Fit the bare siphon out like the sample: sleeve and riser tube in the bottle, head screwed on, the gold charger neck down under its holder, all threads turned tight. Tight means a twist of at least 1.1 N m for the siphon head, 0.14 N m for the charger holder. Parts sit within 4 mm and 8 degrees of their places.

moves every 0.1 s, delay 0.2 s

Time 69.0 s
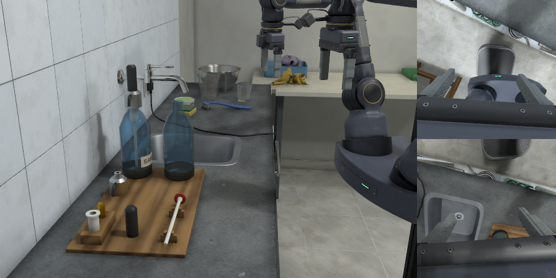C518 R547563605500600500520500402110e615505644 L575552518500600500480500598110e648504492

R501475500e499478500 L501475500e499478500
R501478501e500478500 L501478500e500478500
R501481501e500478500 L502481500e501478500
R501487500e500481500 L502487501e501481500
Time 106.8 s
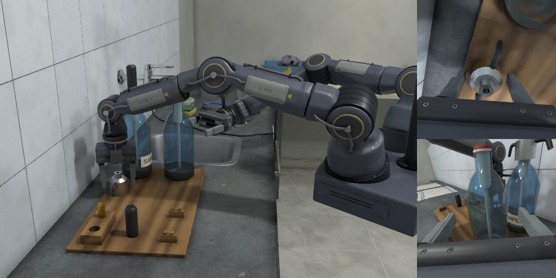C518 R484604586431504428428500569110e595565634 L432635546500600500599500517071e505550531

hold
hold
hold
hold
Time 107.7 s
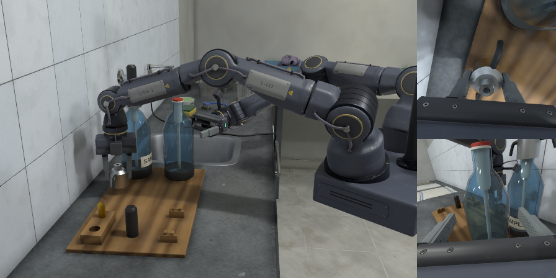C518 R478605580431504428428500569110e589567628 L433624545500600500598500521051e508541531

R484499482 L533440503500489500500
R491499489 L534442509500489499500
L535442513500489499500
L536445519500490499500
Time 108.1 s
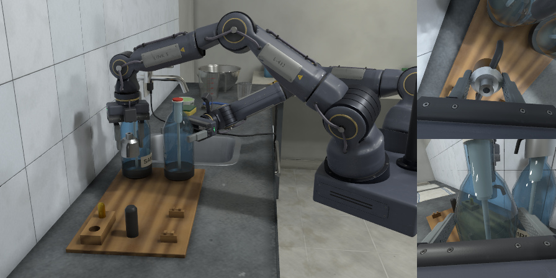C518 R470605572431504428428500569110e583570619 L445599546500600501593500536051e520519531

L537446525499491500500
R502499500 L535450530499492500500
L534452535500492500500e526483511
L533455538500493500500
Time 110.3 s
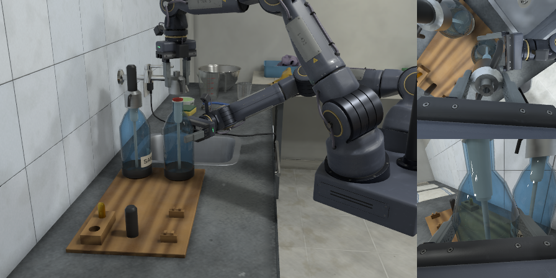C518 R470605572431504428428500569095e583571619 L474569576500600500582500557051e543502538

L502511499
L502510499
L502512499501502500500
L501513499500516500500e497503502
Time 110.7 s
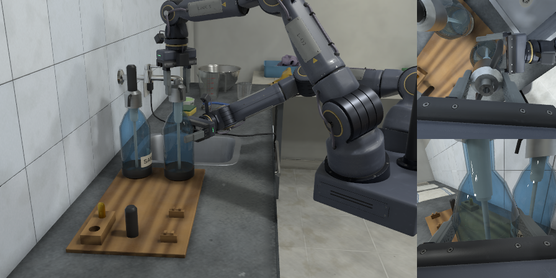C518 R470605572431504428428500569095e583571619 L474573576500600500583500556051e543502539

L501511499500531500500e496503499
L501501499500538500500
L502499499500540500500
L501499500499541500500
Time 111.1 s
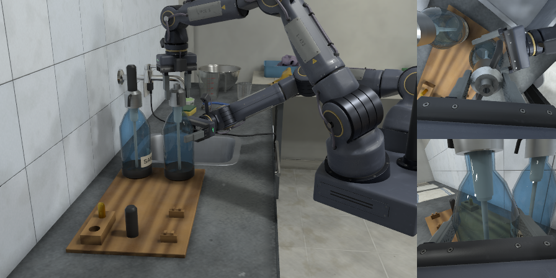C518 R470605572430503428428500570095e583571619 L474576576500600501597500525051e542502537

L501499500499541501500
L501499500500541501500
L501499500500538501500
L501499500500524501500
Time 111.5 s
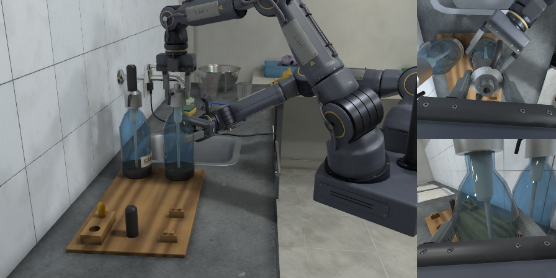C518 R470605572430503428428500570095e583571619 L474576576500600501596500474051e540502535

hold
hold
hold
L501500500500501501540
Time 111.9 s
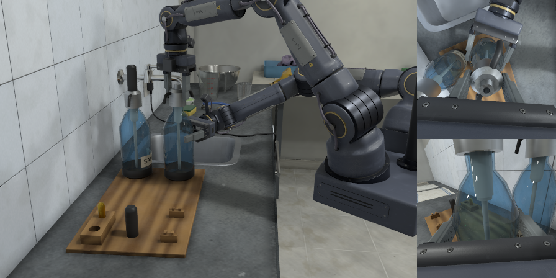C518 R470605572430504428428500570095e583571619 L474576576501600501585500448051e538502532

L501500500500501501540
L501500500500500501540
L501500500500500501540
L502499500500500500540
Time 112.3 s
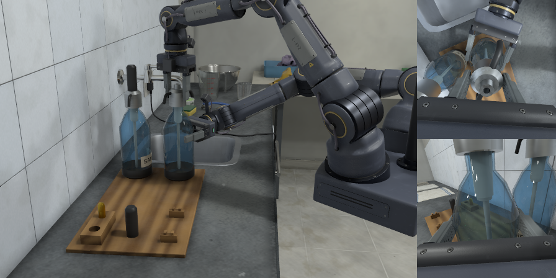C518 R470605572431504428428500569095e583571619 L474577576500600501585500447068e538502532

L502498500500500500528
hold
hold
R502500500 L506499500
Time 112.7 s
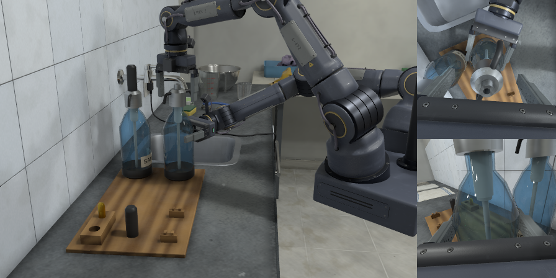C518 R470605572431504428428500569095e583571619 L474577576500600501585500447110e538502532

R502502500 L515499502499500501500
R502503500 L522498505
R502505500 L525498507
R501506500 L528499507e516491500
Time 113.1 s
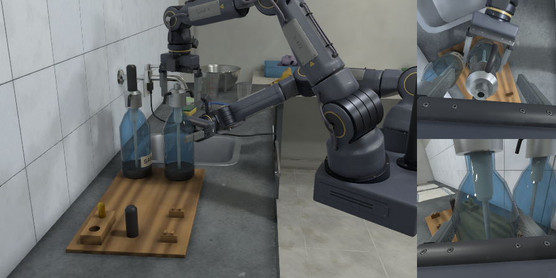C518 R470605572431503428428500569095e583571619 L478577577500600500585500447110e540501532

L534500505
L536500497
L533500484
L524499472
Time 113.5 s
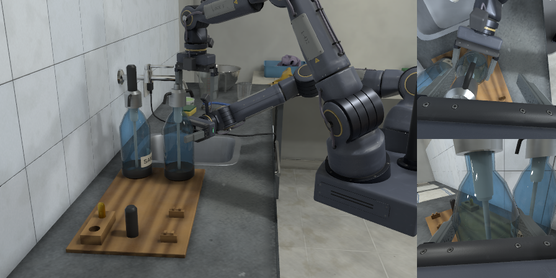C518 R470605572431503428428500569095e583571618 L492577578499600500585501447110e549495529

L515499464
L502500462
L488500464500499500500
L476500470
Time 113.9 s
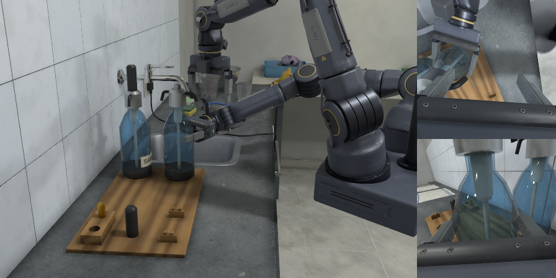C518 R470605572431503428428500569095e583572618 L499577567499600501585501447110e553490519

L467500479
L463500493
L462500506
L468500519
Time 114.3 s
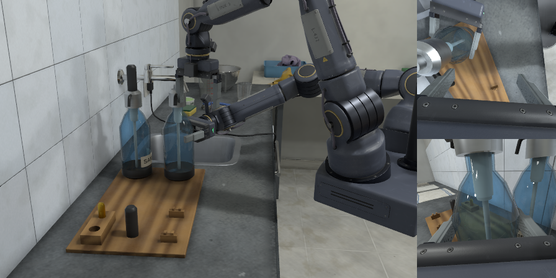C518 R470605572431503428428500569095e583572618 L488577557500600501585501447110e550491514

L477500529e483518532
L488499536e489516531
L501499540
L515499537
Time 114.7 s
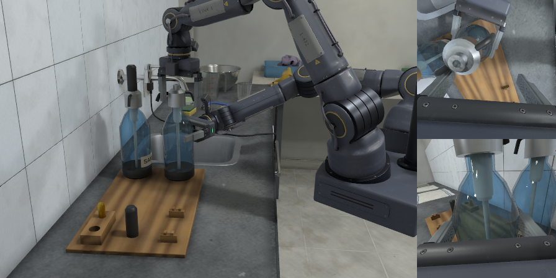C518 R470605572430502428428501570095e583572618 L476577567500600500585500448109e541499528

L528499531
L536499519
R502507499 L541499507
L539500493
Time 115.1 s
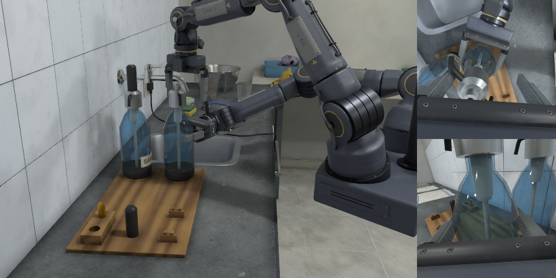C518 R470605572430502428428500570095e583572619 L485577579499600500586501449110e545498532

L534500480500500499500
L524500469
L513500462
L498500462
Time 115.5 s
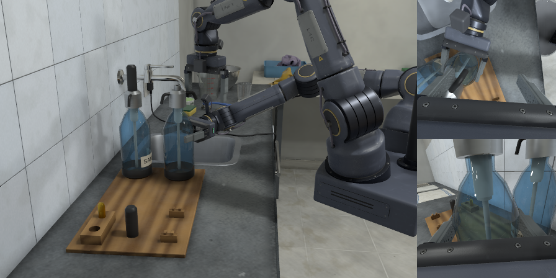C518 R470605572431502428428500569095e583572618 L498577572499600500586501448110e552491522

L485500464e499498486
L474500472e493502499
L466500482
L462500495
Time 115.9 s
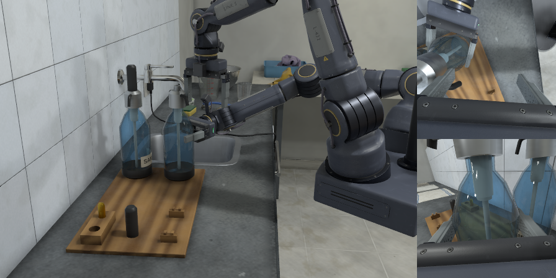C518 R470605572431503428428500569095e583572618 L493577559500600501585500448110e552490515

L463500509
L471500519500499501500
L482500524
L492500521
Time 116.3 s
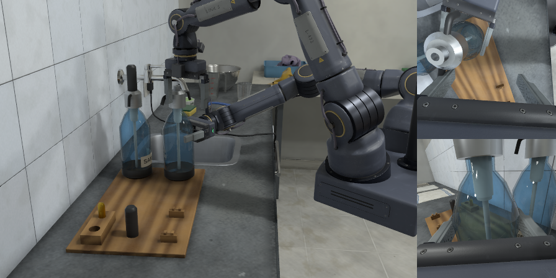C518 R470605572431503428428500570095e583571618 L480578560501600500585500448109e546494521

L497499512
hold
hold
L501499502
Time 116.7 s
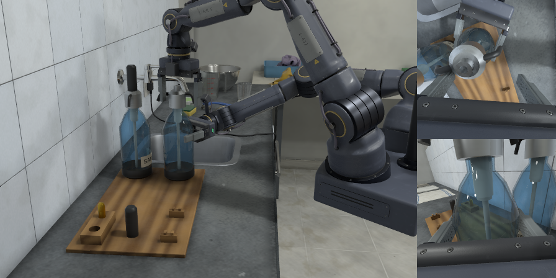C518 R470605572430502428428500570095e583572618 L477578566500600500586500449109e542498528

L501499507
L502499517
L507499527
L514499533
L524499529
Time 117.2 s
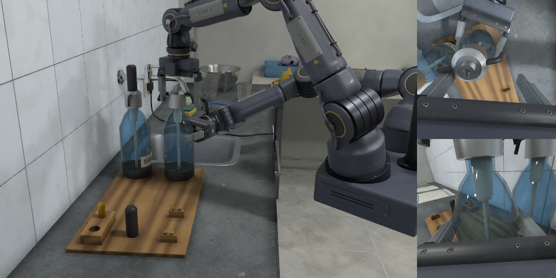C518 R470605572430502428428500570095e583572618 L477578568500600500586500449109e542499529

L534500521
L539499507
L539499493500500500500e523483485
L534499479e521483477
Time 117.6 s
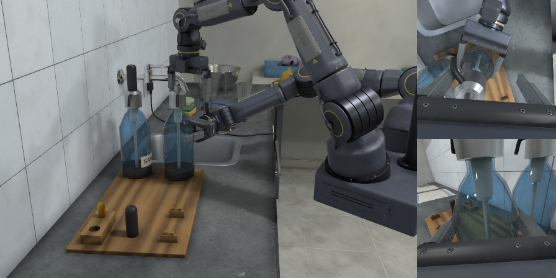C518 R470605572430502428428500570095e583572618 L487578580499600500586501449110e547496531

L524500469e515486472
L511500463
L499500462
L485500465
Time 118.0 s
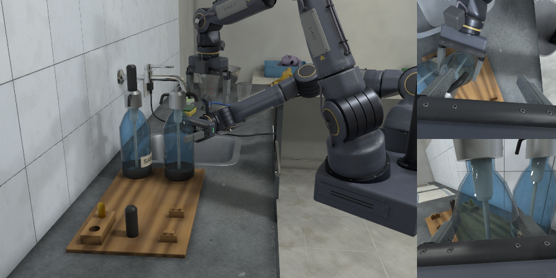C518 R470605572431502428428500569095e583572618 L499578571499600501586501449110e554490520

L474500471
L466500482
L462500496
L464500510
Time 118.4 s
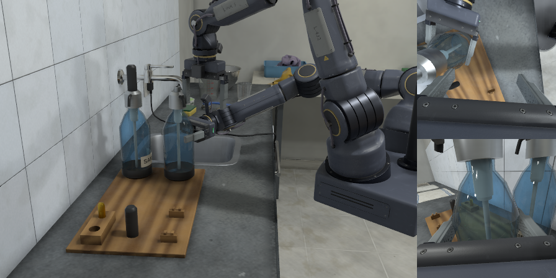C518 R470605572431503428428500569095e583572618 L491578558500600501586501449110e550491517

L469500521
L479500529
L489500533
L499500530
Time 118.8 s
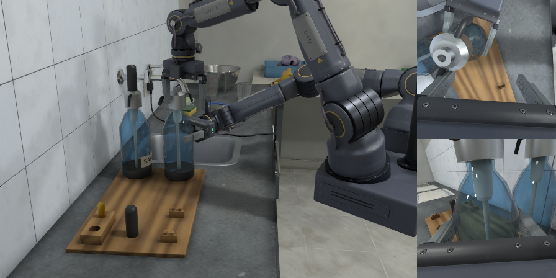C518 R470605572430503428428501570095e583571618 L479578561500600500586500449109e544496524

L507500523
L505499515501496500500e502503512
L496499512501490500500
L491499509500489500466
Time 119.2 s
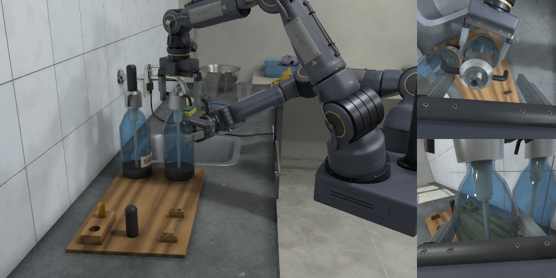C518 R470605572430502428428500570095e583572618 L477579573500600500587500450110e541500533

L495500503500494500500
hold
hold
L501499500500500500500
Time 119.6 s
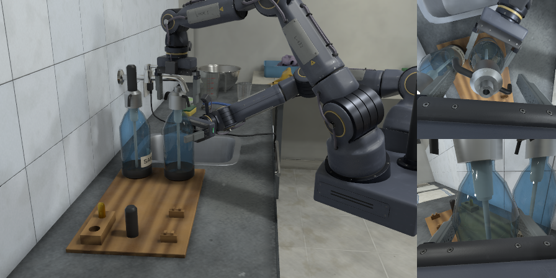C518 R470605572431502428428500569095e583571618 L474579576500600500592500460110e540503536

hold
hold
hold
L501500500500505500500
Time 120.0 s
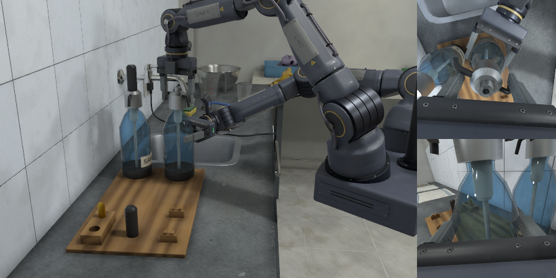C518 R470605572431502428428500569095e583572618 L474578576500600500592500461076e540502536

L501500500500514500500
L502500501500521500500
L502500501500525500500
L502500501500525500500
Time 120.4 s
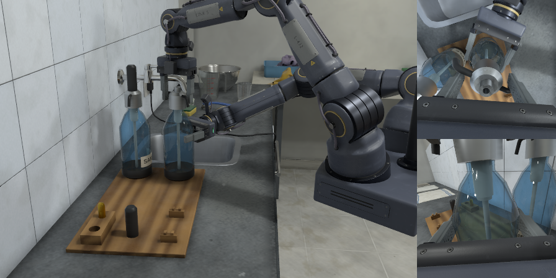C518 R470605572431502428428500569095e583572618 L474578576500600500586500449076e540502535

L502500501500525500500
L502500500500521500500
L502500500500517500500
L502500501500514500500
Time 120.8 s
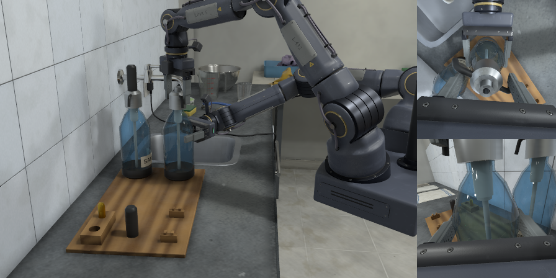C518 R470605572431502428428500569095e583572618 L474579576500600501562501421076e538502533

L502500501500512500500
L502500501500512500500
L502500501500512500500
L502500500500513499500
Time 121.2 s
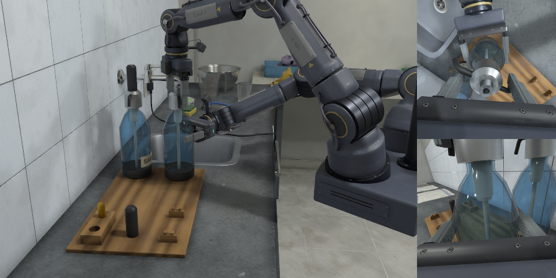C518 R470605572430502429429500570095e583572619 L474579576499600501550501413076e537502532

L503499500500513499500
L503499500500511500500
L503499500500508500500
hold
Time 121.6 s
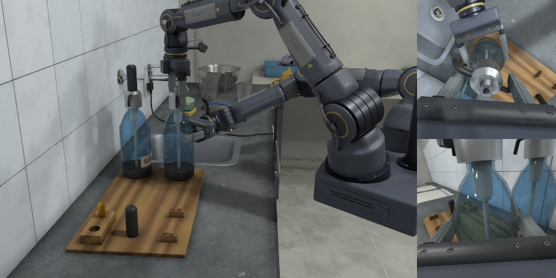C518 R470605572429502430430500571095e583571619 L474579576500600501537501407076e537503531

hold
hold
L503499500500507500500
L503499500500510500500
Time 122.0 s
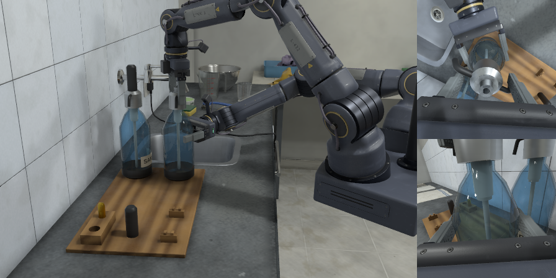C518 R470605572429502430430500571095e583571620 L474579576500600501536501407076e537503531

L503500500500512500500
L503500500500512499500
L503499500500511499500
hold
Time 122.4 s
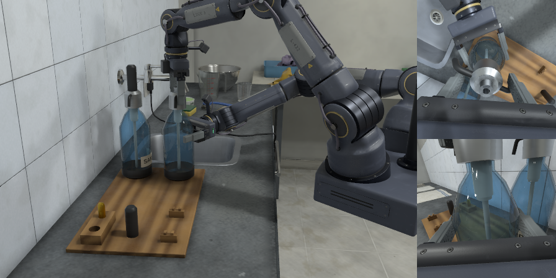C518 R470605572428502431431500572095e584571620 L474579576500600501529501404076e536503530

hold
L502499499500498500500
L502497500500491500500e503500505
L502485499500492500500
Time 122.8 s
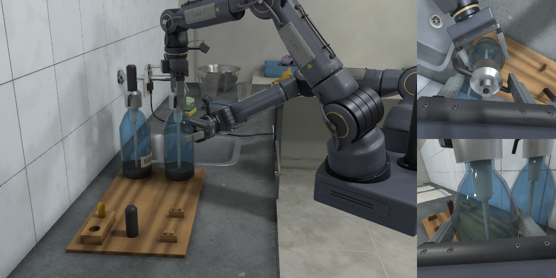C518 R470605572428503431430501572095e584571620 L474579576500600501527501404076e536503530

L501471500
L500465499500500500500
L498470496500499500462
L491483487500495500500
